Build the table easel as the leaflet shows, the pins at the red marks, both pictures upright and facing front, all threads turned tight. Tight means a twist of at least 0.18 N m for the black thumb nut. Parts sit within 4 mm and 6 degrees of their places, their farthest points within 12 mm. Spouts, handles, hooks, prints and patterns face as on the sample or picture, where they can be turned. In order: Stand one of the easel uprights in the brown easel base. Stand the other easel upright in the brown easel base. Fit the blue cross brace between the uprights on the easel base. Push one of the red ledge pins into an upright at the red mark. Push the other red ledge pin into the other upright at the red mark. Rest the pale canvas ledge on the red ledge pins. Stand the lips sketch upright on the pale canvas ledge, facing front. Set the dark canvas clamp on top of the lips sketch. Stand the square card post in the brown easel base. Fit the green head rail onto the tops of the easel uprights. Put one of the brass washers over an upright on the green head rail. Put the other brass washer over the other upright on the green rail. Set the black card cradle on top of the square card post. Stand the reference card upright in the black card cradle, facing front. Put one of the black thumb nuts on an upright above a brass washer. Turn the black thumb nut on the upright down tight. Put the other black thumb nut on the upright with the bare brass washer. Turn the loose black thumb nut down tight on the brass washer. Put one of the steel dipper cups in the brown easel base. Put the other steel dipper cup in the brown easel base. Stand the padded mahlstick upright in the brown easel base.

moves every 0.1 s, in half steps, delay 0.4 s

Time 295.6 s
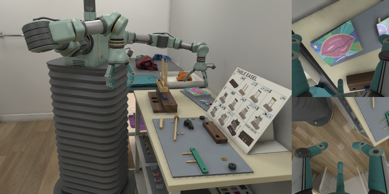C520 R474574492500600500549500413072t500456647i538522646m462522646e416523453 L597621671500600500532500405142t500599636i586450636m415451637e528552685

Lt500499500i497502502m502502502
Lt500497501i497502502m503502502
Lt500498501i498501502
Li498501502
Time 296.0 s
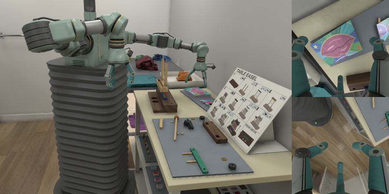C520 R474574492500600500549500413072t500456647i538522646m462522646e416523453 L597621671500600500532500405142t500586644i578454641m423456642e528552685

Lt500502499i501500500
Lt500494502i491505504m510505504
Lt500499500i499501500m500499500
Lt500501500i500500501m498499499
Li503498499
hold
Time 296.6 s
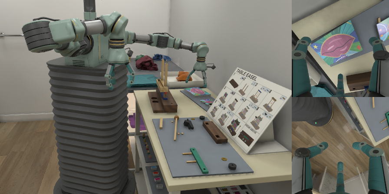C520 R474574492500600500549500413072t500456647i538522646m462522646e416523453 L597621671500600500532500405142t500585645i575457644m427458645e528552685

hold
hold
L497520502
L497544502
L497574502
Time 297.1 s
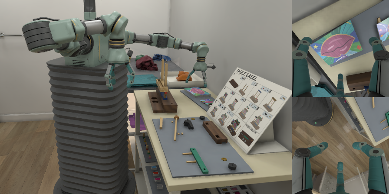C520 R474574492500600500549500413072t500456647i538522646m462522646e416523453 L597621671500600500532500405142t500585645i574457645m427458645e528552685

L497588502
L497578502
L496560500
L496532500
hold
